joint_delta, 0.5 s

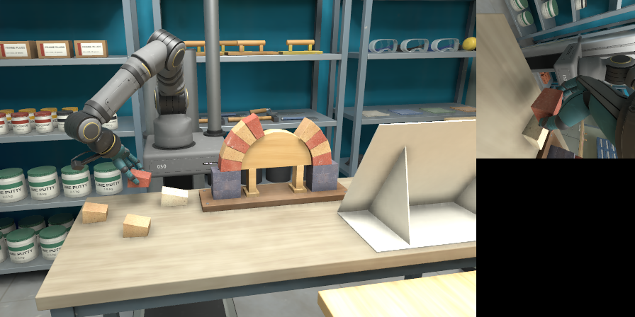R joints -4 46 -42 96 29 100 124, 346 -104 75, 5 54 -84, -100 10 0, 44, tips 13 9 105, 18 65 105, 3 66 105. Torso joints 582. Base. Camera 1329 -2 423, -94 17 -30, 18 98 -1

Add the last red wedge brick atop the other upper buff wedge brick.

R296423529416346541536485t502528494i499481496m500489498 B500500500
